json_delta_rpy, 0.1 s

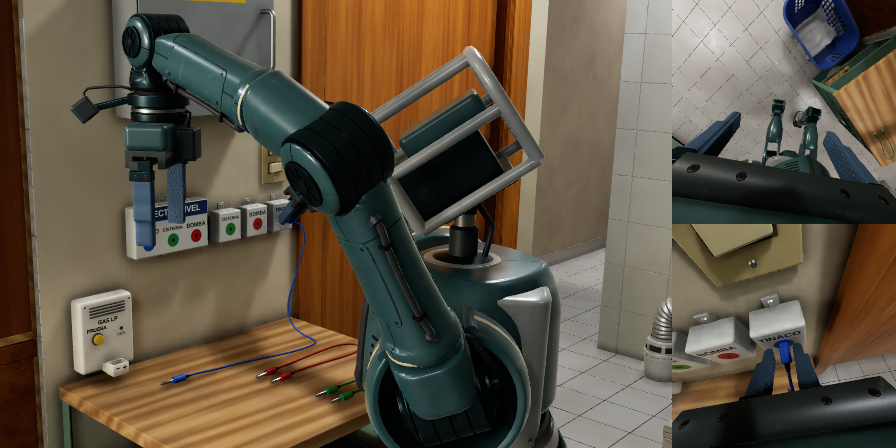R 393 -841 270, 58 -42 -70, -61 -79 -2, 25. L 387 154 468, 0 0 -100, 0 -100 0, 110. Base. Camera 85 1125 690, 10 -97 -21, -99 -10 2

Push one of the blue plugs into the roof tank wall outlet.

{"right": {"grip": 0.26}, "base": {"forward": -0.2, "left": 0.3, "turn_left": 0.0}}
